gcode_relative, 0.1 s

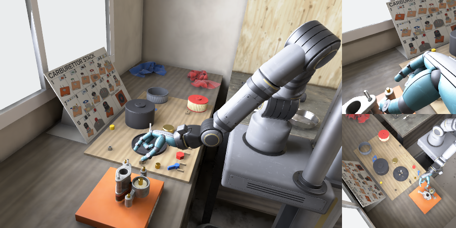R 423 241 967, 56 63 -54, 74 -67 -1, 26, tips 13 11 105, 13 62 106, 5 36 62. Base. Camera 209 779 1430, 21 -84 -49, -95 -29 9

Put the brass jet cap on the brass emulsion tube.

G91 G1 X1.0 Y-3.7 Z-0.1 A-3.5 B2.0 C3.0 S16.9
M100 (thumb) -0.1 3.0 0.0
